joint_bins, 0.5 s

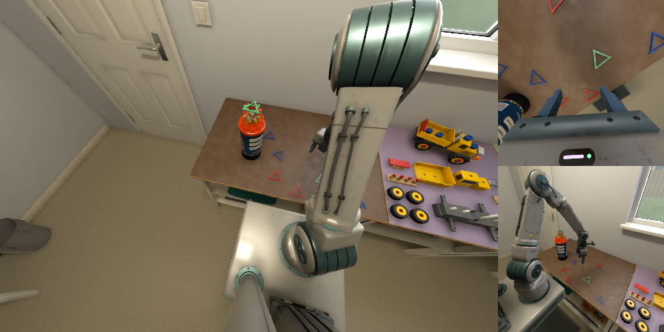R joints -25 27 -36 127 29 35 2, 441 -38 924, -2 1 -100, -57 -82 0, 73. Torso joints 544. Base. Camera -13 166 1537, 47 12 -87, 24 -97 0

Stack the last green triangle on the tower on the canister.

201 183 168 109 158 120 64 170 128 128 128 128
